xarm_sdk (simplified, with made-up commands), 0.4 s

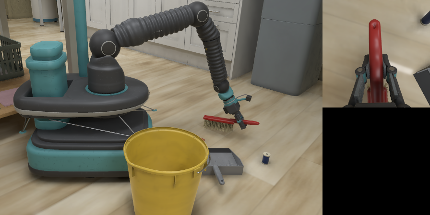R 725 137 87, 53 -24 -82, -41 -91 0, 20. Camera 205 -1216 798, 7 91 -42, 100 -6 4
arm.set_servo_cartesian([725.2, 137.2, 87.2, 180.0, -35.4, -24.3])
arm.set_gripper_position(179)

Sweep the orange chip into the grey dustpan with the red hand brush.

arm.set_servo_cartesian([671.5, 161.1, 86.7, 179.8, -34.4, -8.4])
arm.set_gripper_position(0)
